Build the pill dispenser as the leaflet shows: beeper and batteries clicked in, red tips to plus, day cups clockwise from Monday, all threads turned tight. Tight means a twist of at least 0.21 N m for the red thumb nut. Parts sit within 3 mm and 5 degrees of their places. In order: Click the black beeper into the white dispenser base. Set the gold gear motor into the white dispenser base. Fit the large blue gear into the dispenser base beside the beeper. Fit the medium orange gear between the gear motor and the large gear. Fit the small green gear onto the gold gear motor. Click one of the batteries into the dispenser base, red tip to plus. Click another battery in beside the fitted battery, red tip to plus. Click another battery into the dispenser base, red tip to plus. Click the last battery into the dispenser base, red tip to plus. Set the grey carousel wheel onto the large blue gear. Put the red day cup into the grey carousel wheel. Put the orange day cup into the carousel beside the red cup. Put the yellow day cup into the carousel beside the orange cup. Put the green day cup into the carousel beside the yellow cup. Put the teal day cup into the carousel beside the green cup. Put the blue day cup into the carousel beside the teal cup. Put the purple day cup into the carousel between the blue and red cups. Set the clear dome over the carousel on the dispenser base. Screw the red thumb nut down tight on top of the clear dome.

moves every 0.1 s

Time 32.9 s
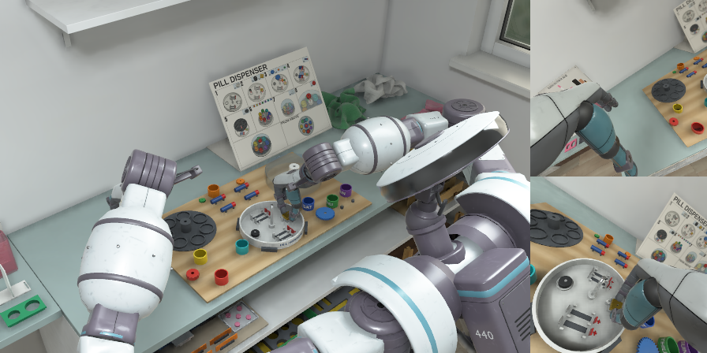C537 R518779587503600497444504582008t522537653i524576655m509555579e639721612 L435715494500600501565500424119t522514652i530370654m506370654e445708368

hold
hold
Rt501505499i501496499
Rt500501500i500501500
Rt500499500
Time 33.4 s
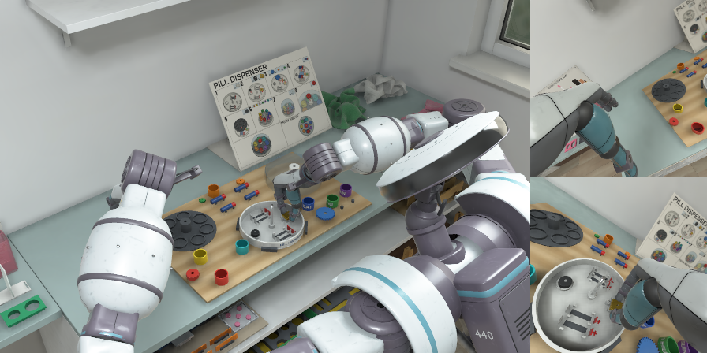C537 R518779587503600497444504583010t522536653i524576654m509555579e639721612 L435715494500600500565500424119t522514652i530370654m506370654e444708368

hold
Rt500499500i500502500
hold
Rt500496499i499507500m500500501
Rt500493499i498511500m500499507
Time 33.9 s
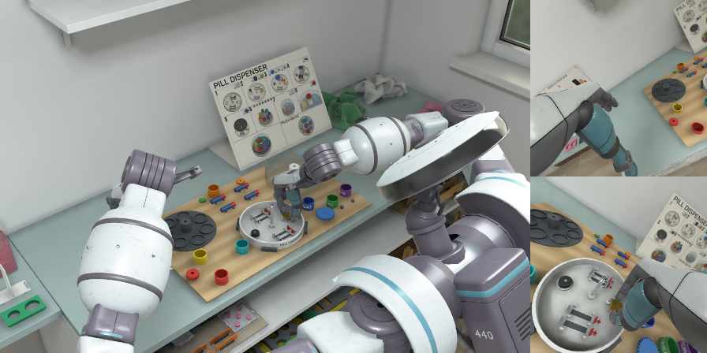C537 R518779587503600497444504582014t522533653i524579654m509555579e639721612 L435715494500600500565500424119t522514652i530370654m506370654e444708368

Rt500494500i498512501m500500507
Rt500498501i498511501m500500507
Rm499500507
Rt500502500i499506501m500500503
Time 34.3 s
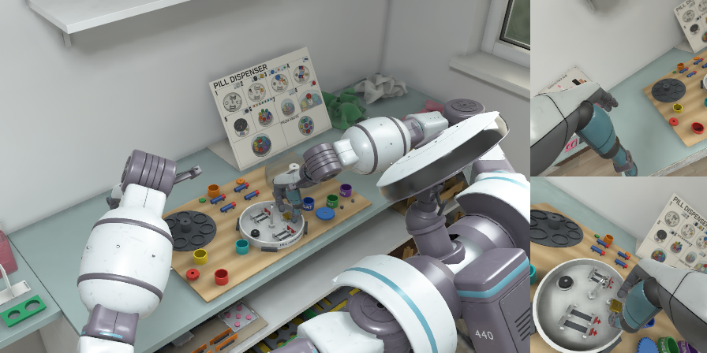C537 R518779587502600497444504582022t522529654i522589654m509554589e639721612 L435715494500600501565500424119t522514652i530370654m506370654e444708368

Rm500500503
R500500500500500500500i499503501m500500503
hold
Ri500501500
Ri500499500
Ri500498500
R500501500i500497500
Ri500496499
R500496500i500496499
R500490500i500496499
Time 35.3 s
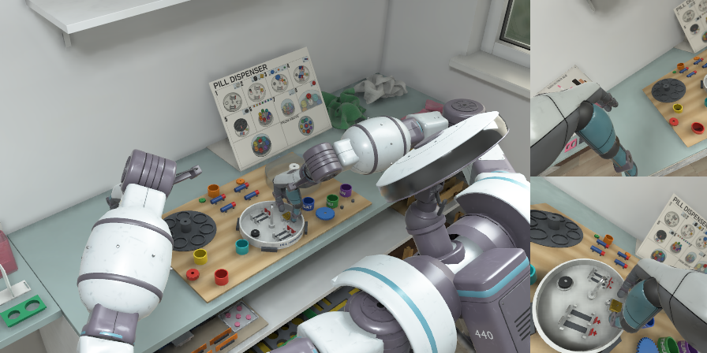C537 R518778587502600497444504582020t522530653i522588655m509554592e639721612 L435715494500600500565500424119t522514652i530370654m506370654e444708368

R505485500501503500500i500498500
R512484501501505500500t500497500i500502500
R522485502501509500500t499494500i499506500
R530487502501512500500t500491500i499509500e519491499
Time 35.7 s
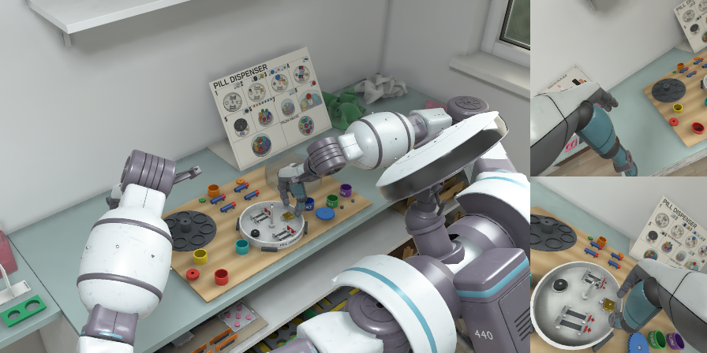C537 R523772587502600498449503586023t521528653i522589655m509554592e642718612 L435715494500600501565500424119t522514652i530370654m506370654e444708368

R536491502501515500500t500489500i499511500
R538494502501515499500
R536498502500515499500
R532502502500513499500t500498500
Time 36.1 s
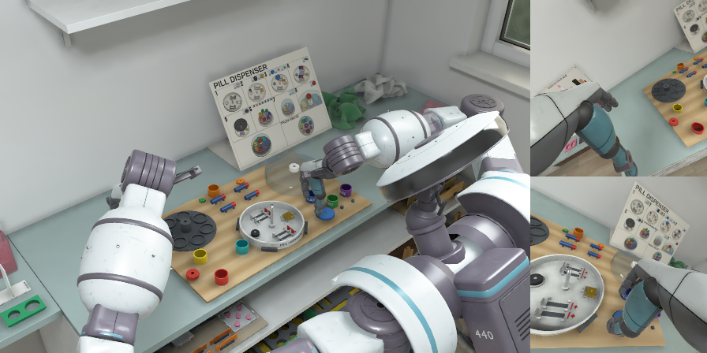C537 R537769588501600499468501595039t521517653i521599655m509554593e651717611 L435715494500600501565500424119t522514652i530370654m506370654e445708368

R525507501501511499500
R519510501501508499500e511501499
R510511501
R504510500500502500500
